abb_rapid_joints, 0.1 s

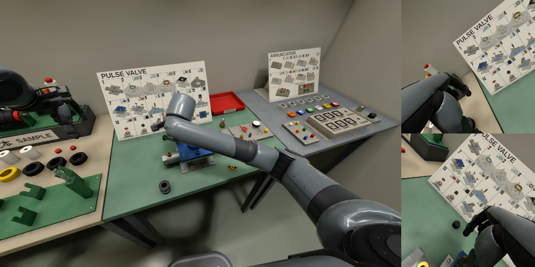R joints 50 26 -51 108 30 -86 50, 569 45 103, 0 -1 -100, 93 36 0, 26, tips 14 14 124, 26 71 125, 6 44 75, -13 40 67. L joints 69 107 -57 113 -95 66 -134, 520 327 235, 0 0 -100, -97 -26 0, 46, tips 17 -4 124, 27 -89 125, 6 -44 75, -13 -40 66. Torso joints 628. Base. Head -8 45. Camera 130 -12 536, 70 -10 -71, -14 -99 0
T_ROB_R: MoveAbsJ [50.4,26.1,-51.0,107.7,29.8,-86.4,50.3], vmax, fine, tool0;
T_ROB_R: g_MoveTo 26.3;
T_ROB_R: Set_thumb [13.8,14.4,124.1];
T_ROB_R: Set_index [25.7,70.7,124.7];
T_ROB_R: Set_middle [5.6,43.6,74.9];
T_ROB_R: Set_ring [-13.1,40.4,66.8];
T_ROB_L: MoveAbsJ [69.2,106.6,-57.4,113.4,-95.5,66.1,-134.0], vmax, fine, tool0;
T_ROB_L: g_MoveTo 46.2;
T_ROB_L: Set_thumb [17.0,-3.6,123.7];
T_ROB_L: Set_index [27.4,-88.8,125.2];
T_ROB_L: Set_middle [5.6,-43.9,74.8];
T_ROB_L: Set_ring [-13.1,-40.4,66.3];
Set_torso [628.3];
Set_base [0.0,0.0,0.0];
Set_head [-7.9,45.0];

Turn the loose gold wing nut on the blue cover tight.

T_ROB_R: MoveAbsJ [50.5,25.8,-51.2,107.5,29.6,-86.2,50.6], vmax, fine, tool0;
T_ROB_R: g_MoveTo 10.1;
T_ROB_R: Set_thumb [20.8,26.8,123.1];
T_ROB_R: Set_index [26.2,71.3,124.8];
T_ROB_R: Set_middle [5.6,43.5,74.9];
T_ROB_R: Set_ring [-13.2,40.4,66.1];
T_ROB_L: MoveAbsJ [69.1,106.7,-57.5,113.2,-95.4,65.9,-134.2], vmax, fine, tool0;
T_ROB_L: g_MoveTo 46.3;
T_ROB_L: Set_thumb [17.3,-3.4,123.7];
T_ROB_L: Set_index [27.7,-88.9,125.2];
T_ROB_L: Set_middle [5.6,-43.9,74.9];
T_ROB_L: Set_ring [-13.3,-40.3,65.8];
Set_head [-8.0,45.0];
